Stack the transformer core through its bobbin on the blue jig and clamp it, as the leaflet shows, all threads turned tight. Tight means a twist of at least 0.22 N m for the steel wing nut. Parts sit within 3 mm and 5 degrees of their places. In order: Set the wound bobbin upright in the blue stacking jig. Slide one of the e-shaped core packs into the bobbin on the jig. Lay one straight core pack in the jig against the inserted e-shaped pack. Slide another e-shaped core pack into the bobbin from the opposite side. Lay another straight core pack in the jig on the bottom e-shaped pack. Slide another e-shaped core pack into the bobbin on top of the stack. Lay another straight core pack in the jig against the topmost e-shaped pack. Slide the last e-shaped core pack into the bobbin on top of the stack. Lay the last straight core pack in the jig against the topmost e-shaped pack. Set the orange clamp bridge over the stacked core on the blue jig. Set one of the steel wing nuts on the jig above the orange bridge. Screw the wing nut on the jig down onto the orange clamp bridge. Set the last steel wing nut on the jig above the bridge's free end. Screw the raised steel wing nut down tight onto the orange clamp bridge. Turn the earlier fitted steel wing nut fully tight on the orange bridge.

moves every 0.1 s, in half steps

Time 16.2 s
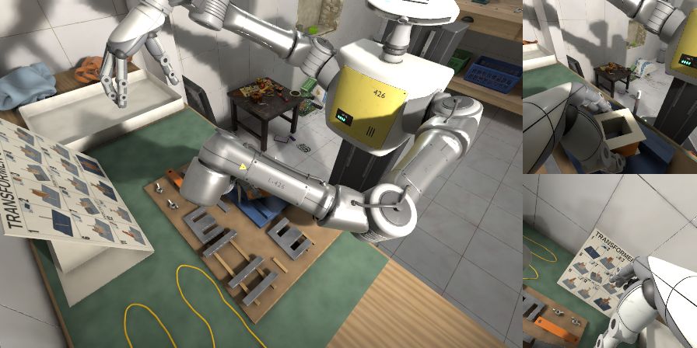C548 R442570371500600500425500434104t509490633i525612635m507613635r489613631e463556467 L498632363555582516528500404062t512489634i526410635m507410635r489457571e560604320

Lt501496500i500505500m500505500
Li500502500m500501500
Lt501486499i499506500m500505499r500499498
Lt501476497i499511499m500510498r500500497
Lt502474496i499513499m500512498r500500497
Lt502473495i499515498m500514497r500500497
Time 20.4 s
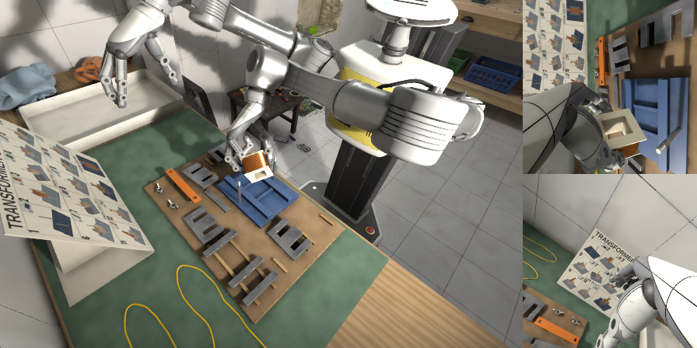C548 R442570371500600500425500434104t509490633i525612635m507613635r489613631e463556466 L498617366539576447592466520057t513486634i526413636m507412635r489453560e561558330

L502496506470476509500t500474495e477448564
L502496506470476509500t500474495e477450572
L502496506472478508500t500474495e478456573
L500498504472478508500t500474495
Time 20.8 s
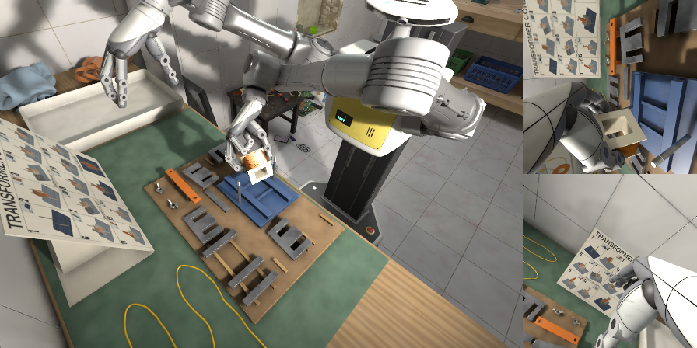C548 R442570371500600500425500434104t509490633i525612635m507613635r489613631e463556466 L498617367544566440588479542057t513486634i526413636m507412635r489453560e556547345

L500502504471478511500t500474495
L500510504472478508500t500473495
L500516504472478508500t500473495
L500522504472478508500t500473495e462524560
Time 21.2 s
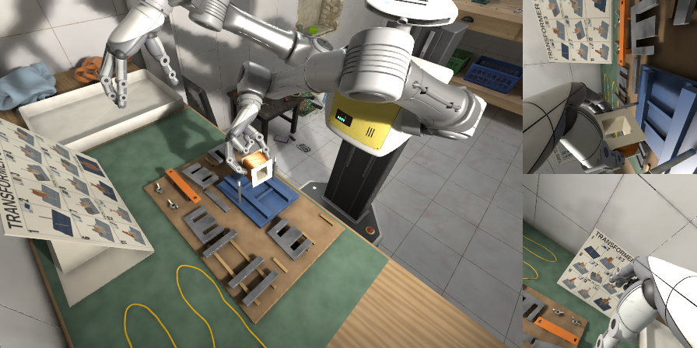C548 R442570371500600500425500434104t509490633i525612635m507613635r489613631e463556466 L498620368551557435581495559057t513486634i526413636m507412635r489453560e550548356

L502526506470478509500t500474495e463530561
L500526504472478508500t500473495e464536556
L502522503483486506500t500473495e475530535
L503518501t500473495
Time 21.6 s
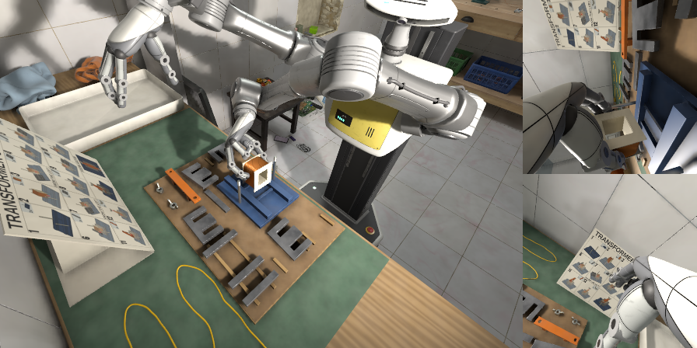C548 R442570371500600500425500434104t509490633i525612635m507613635r489613631e463556466 L497625368557549434572508569057t513486634i526413636m507413635r489453560e543554367

L504514500t500473495
L503510501t500473495
Lt500473495
Lt500473495
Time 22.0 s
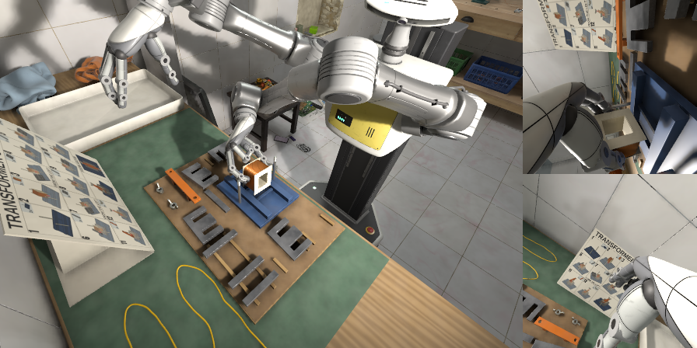C548 R442570371500600500425500434104t509490633i525612635m507613635r489613631e463556466 L497628368557549434572508568057t513486634i526413636m507413635r489453560e542556367

Lt500473495
Lt500473495
L504496500t500473495
L506498501499500498500t500473495
L506500501t500473495
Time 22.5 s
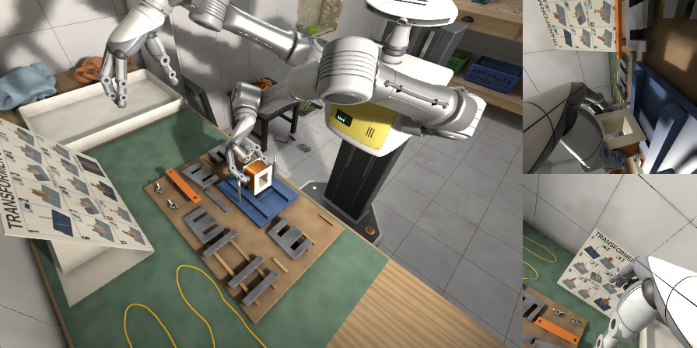C548 R442570371500600500425500434104t509490633i525612635m507613635r489613631e463556466 L498628368557549434573508568057t513486634i526413636m507413635r489453560e542556367

L504502502497500499500t500473495
L504504502t500473495
L505502504t500473495
L507500503t500473495
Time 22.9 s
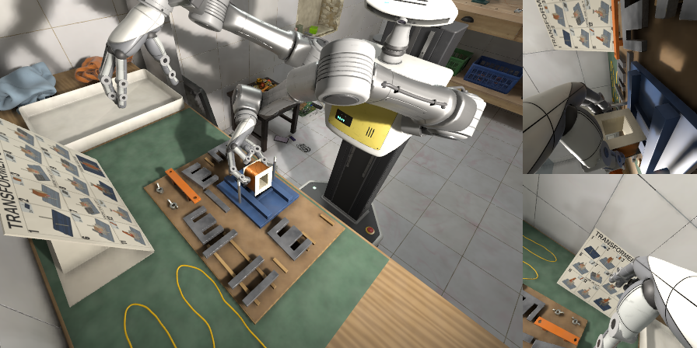C548 R442570371500600500425500434104t509490633i525612635m507613635r489613631e463556466 L498629369557548433573509568057t513486634i526413636m507413635r489453560e542557368

L507498503t501473495
Lt501473495
L503502501503500498500t501473495
L500506500504500495500t501473495
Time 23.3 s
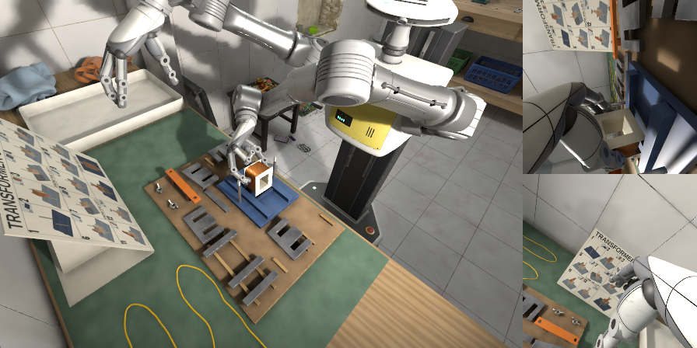C548 R442570371500600500425500434104t509490633i525612635m507613635r489613631e463556466 L498630369557548434573507568057t513486634i526413636m507412635r489453560e541557367

L498504501504498495500t501474495
L497500502t501473495
L498498501503500498500t501473495
L500500500505502497500t501473495
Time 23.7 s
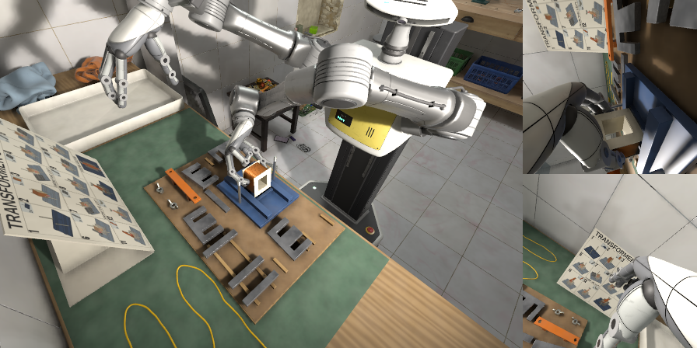C548 R442570371500600500425500434104t509490633i525612635m507613635r489613631e463556466 L497631369559549436572503569057t513486634i526413636m507413635r489453560e541558367

L503502498507500500500t501473495e502498496
L504504495509500504500t501473495e506490494
L506504494511500507500t501473495e509484492
L508502495510500508500t501473495e509482492
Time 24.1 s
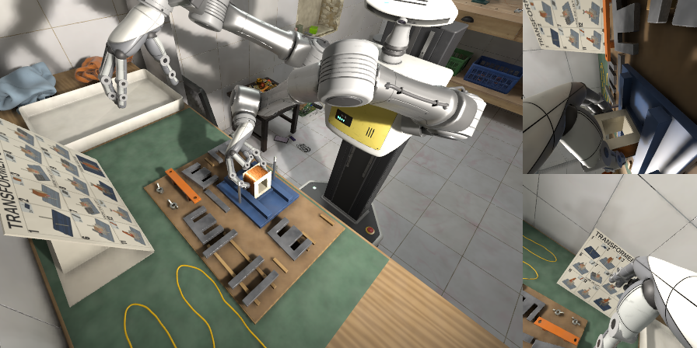C548 R442570371500600500425500434104t509490633i525612635m507613635r489613631e463556466 L498633368558555439572500569057t513486634i526413636m507413635r489453560e542556366

L508498497506500506500t501473495e505490497
Lt501473495e502498499
Lt501473495
Lt501473495
L503498501t500480497i499511499m500511498
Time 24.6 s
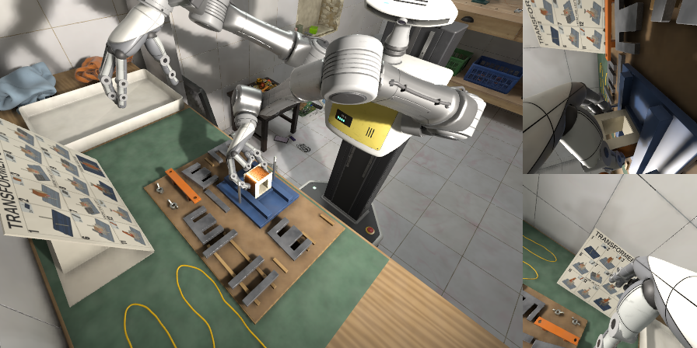C548 R442570371500600500425500434104t509490633i525612635m507613635r489613631e463556466 L498633368557557440572501569057t513486634i526413636m507413635r489453560e543554365

Lt500493500i500504500m500504500e498498508
Lt500501500i500499500m500499500e500492514
L503496501
Li500499500m500499500
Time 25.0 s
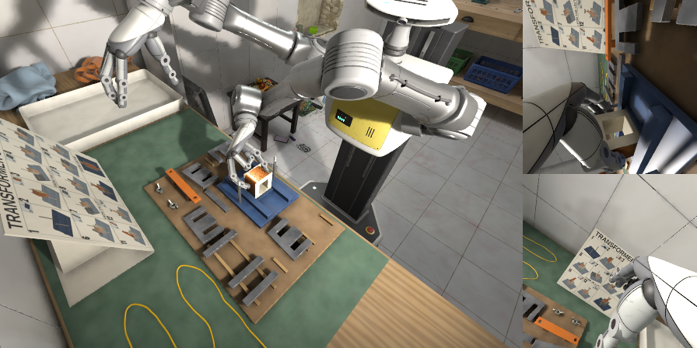C548 R442570371500600500425500434104t509490633i525612635m507613635r489613631e463556466 L498633368557556440572501569060t512488634i526411636m507411636r489453560e544553367

Lt500501500i500499500
L503498498t500502500i500497500m500497500
Lt499507500i500494500m500494500r500501503
Lt499505500r500503507
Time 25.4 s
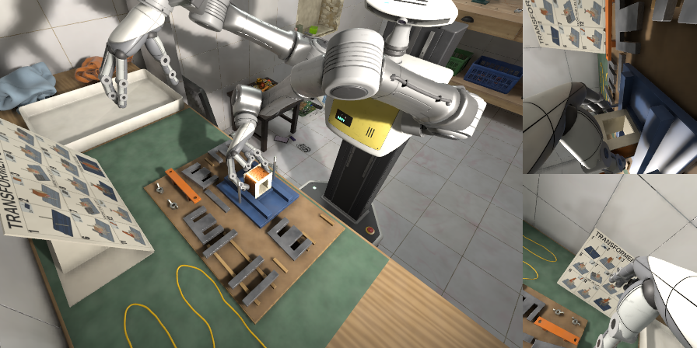C548 R442570371500600500425500434104t509490633i525612635m507613635r489613631e463556466 L498633367557557440572500569069t512492634i526406636m507406636r489454562e544553367

Li499498500m499497500r500503507
L503498501t500501500i499498500m499498500r500502506
L501492502t500503500i499496500m500496500r500501504
L499484506r500500503
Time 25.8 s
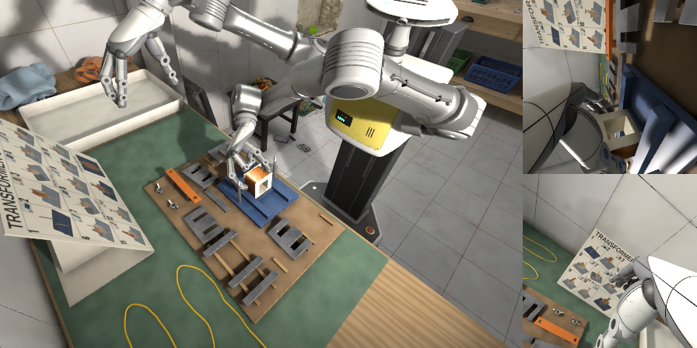C548 R442570371500600500425500434104t509490633i525612635m507613635r489613631e463556466 L498632368557557440572500569076t511495634i525402636m507402636r489457570e544552367

L495472508i500498500
L493464511e501496502
L491458513e502496499
L493454511503502501500e505492497
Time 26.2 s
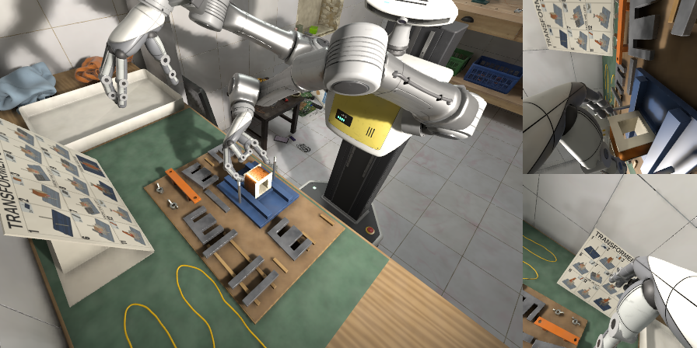C548 R442570371500600500425500434104t509490633i525612635m507613635r489613631e463556466 L496625370556557440573500569079t511496634i525402636m507401636r489456571e544550367

L497452507510510501500e516486473
L504450502519520500500e528476451
L509452492523528499500
L514456484525528498500
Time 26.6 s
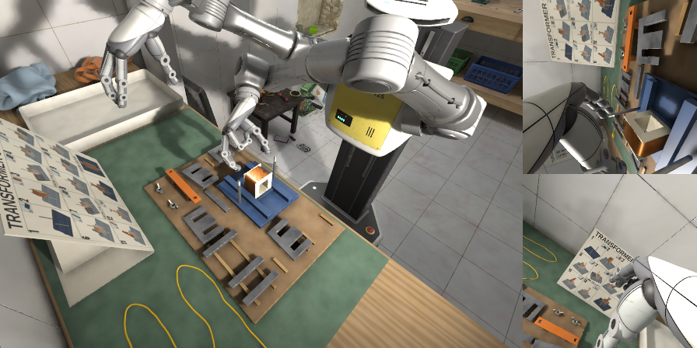C548 R442570371500600500425500434104t509490633i525612635m507613635r489613631e463556466 L496615370547565440582492556079t511496634i525402636m507401636r489456571e551545359

L517466475525528498500
L522476467525528498500
L527486460525526498500
L527492457526526500500
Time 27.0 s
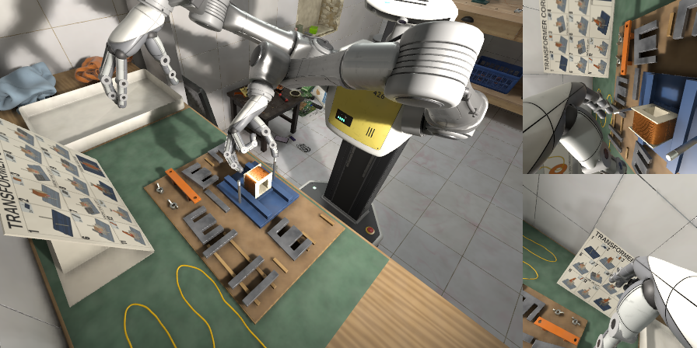C548 R442570371500600500425500434104t509490633i525612635m507613635r489613631e463556466 L499612363536575444592482536079t511496634i525402636m507401636r489456571e563541341

L527496457526528500500
L527496457525528498500
L527496457525526498500
L527498457525526498500
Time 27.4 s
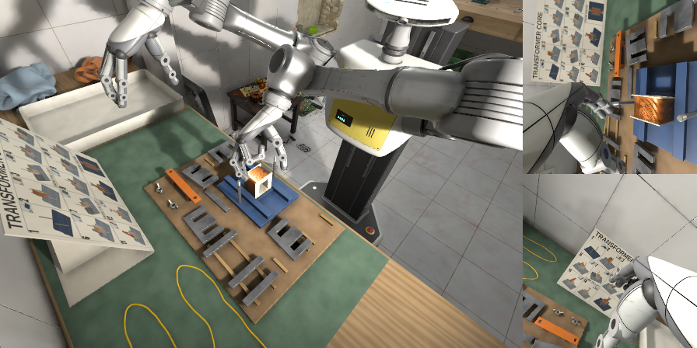C548 R442570371500600500425500434104t509490633i525612635m507613635r489613631e463556466 L504611354526584452597477513079t511496634i525402636m507401636r489456571e578544323

R503498501 L527500457525526498500
L525500458528526499500e575530439
L524504456528526499500
L524508456525528498500
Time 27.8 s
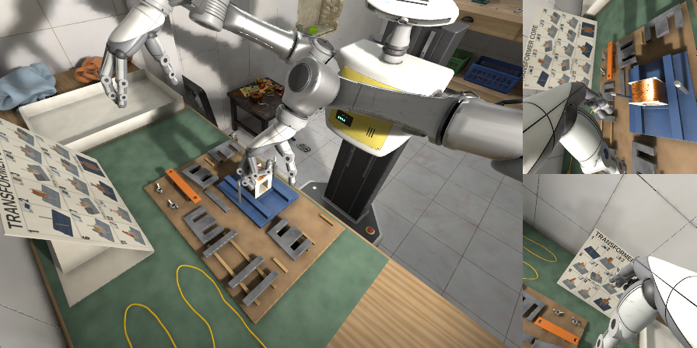C548 R442570371500600500425500434104t509490633i525612635m507613635r489613631e463556467 L508613346519592464596476489079t511496634i525402636m507401636r489456571e594550310

L524516459525528498500
L520520461526526500500
L518526465526526500500
L516528466525528498500
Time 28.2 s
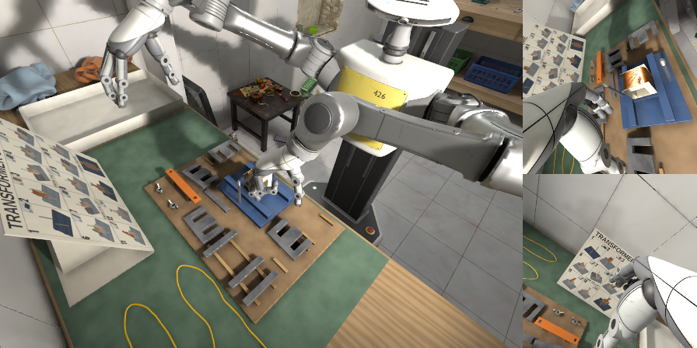C548 R442570371500600500425500434104t509490633i525612635m507613635r489613631e463556467 L512618338513597478592480465079t511496634i525402636m507401636r489456571e606559302

L516528466525528498500
L516528466525526498500
L516530466525526498500
L516530466525528498500
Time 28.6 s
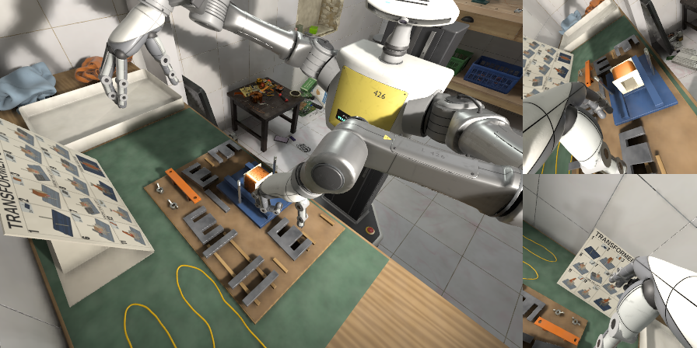C548 R442570371500600500425500434104t509490633i525612635m507613635r489613631e463556467 L515624332511599494582487445079t511496634i525402636m507401636r489456571e613568297

L516532469525528498500
L514532470525528498500
L512534474525528498500e486548492
L509536477523526499500
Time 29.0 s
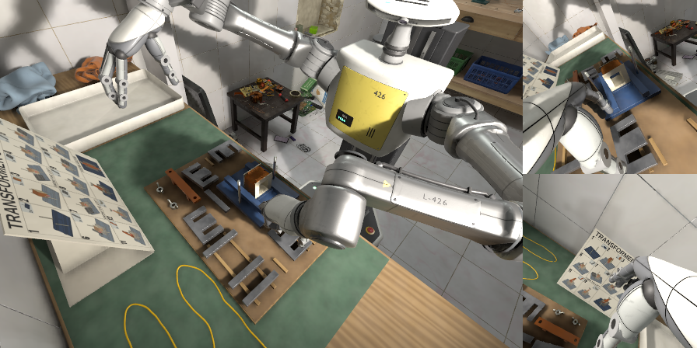C548 R442570371500600500425500434104t509490633i525612635m507613635r489613631e463556467 L518632326512599510569499427079t511496634i525402636m507401636r489456571e614579294

L507530489514516500500
L505520497
L501508502
L501502502499500498500
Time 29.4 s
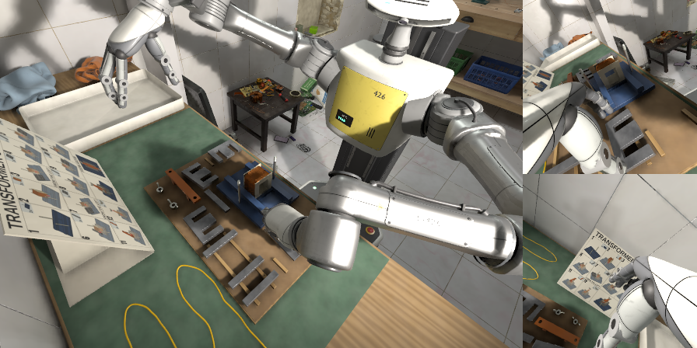C548 R442570371500600500425500434104t509490633i525612635m507613635r489613631e463556467 L518635325512598513565502424079t511496634i525402636m507401636r489456571e613584294

L501500502
hold
hold
hold
L502498503
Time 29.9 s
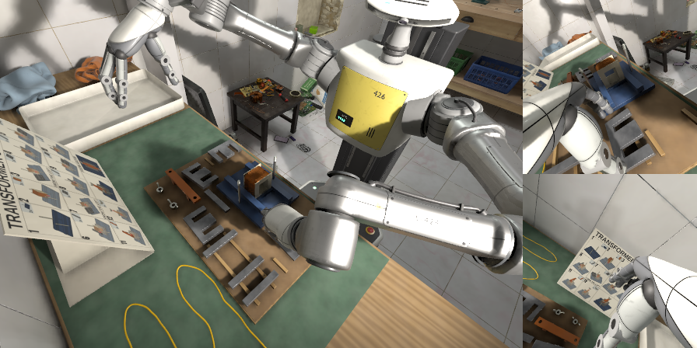C548 R442570371500600500425500434104t509490633i525612635m507613635r489613631e463556467 L518636325513598513565501424079t511496634i525402636m507401636r489456571e613584294

L500498504
hold
hold
hold
L501504502t499505500i500495500m500496500
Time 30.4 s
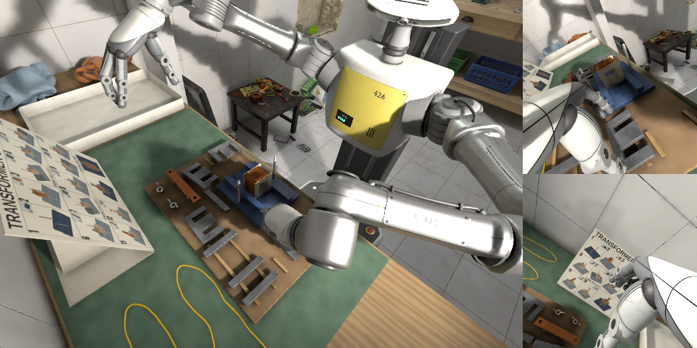C548 R442570371500600500425500434104t509490633i525612635m507613635r489613631e463556467 L518636325513598513565501424079t511497634i525401636m507401636r489456571e613584294

L499510503t499508500i500492500m500492500
L499518503t498510500i500490500m500490500
L499522503
L502524503
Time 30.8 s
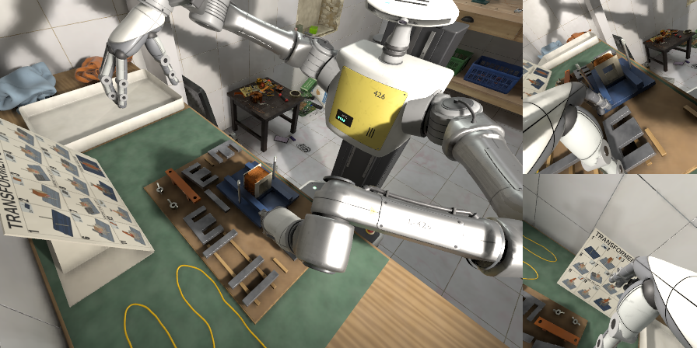C548 R442570371500600500425500434104t509490633i525612635m507613635r489613631e463556467 L517640326513598513565501424101t509507634i526390636m507391636r489456571e612586294

L502524503
L501520502
L501514502
hold
